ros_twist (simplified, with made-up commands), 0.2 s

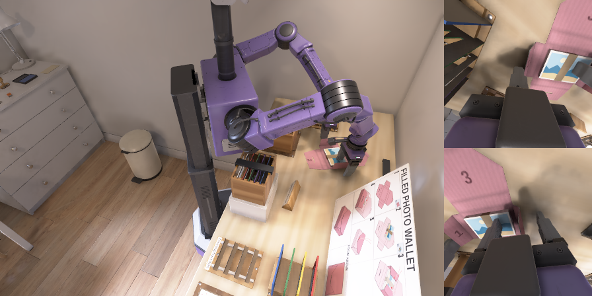R 477 -203 823, -8 6 -99, -10 -99 -5, 76. L 463 -30 838, 1 -1 -100, -9 -100 1, 0. Base. Camera -46 -869 1693, 3 71 -70, 99 -14 -9

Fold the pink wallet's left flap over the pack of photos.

right_twist: {linear: {x: 0.000, y: 0.000, z: 0.000}, angular: {x: 0.00, y: 0.00, z: 0.00}}
right_gripper: {position: 0.077}
left_twist: {linear: {x: -0.007, y: -0.034, z: -0.044}, angular: {x: -0.06, y: 0.01, z: 0.00}}
left_gripper: {position: 0.000}
cmd_vel: {linear: {x: 0.000, y: 0.000}, angular: {z: 0.00}}
